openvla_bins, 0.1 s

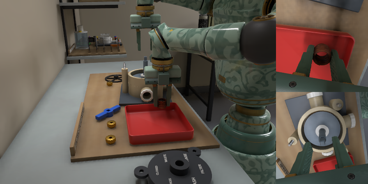R 30 -175 871, 2 92 38, 100 -4 3, 38. L 79 34 742, 3 92 38, 100 -3 1, 30. Base. Camera 372, -2 -93 -37

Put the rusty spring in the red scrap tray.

128 129 127 128 128 128 88 128 134 130 128 128 128 46 128 128 128
